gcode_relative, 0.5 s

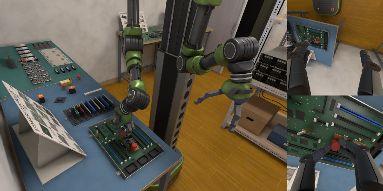R 409 100 57, 1 1 -100, -34 94 1, 16, tips 0 -18 145, 12 15 146, -12 15 146. L 257 431 305, 18 -26 -95, 4 97 -25, 126, tips 0 75 145, 12 -74 147, -12 -74 147. Base. Camera 805 569 702, -61 -55 -57, -70 71 7

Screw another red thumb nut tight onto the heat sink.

T1 G91 G1 X-0.8 Y0.8 Z-0.1 A0.3 B0.0 C-59.9 S0.9
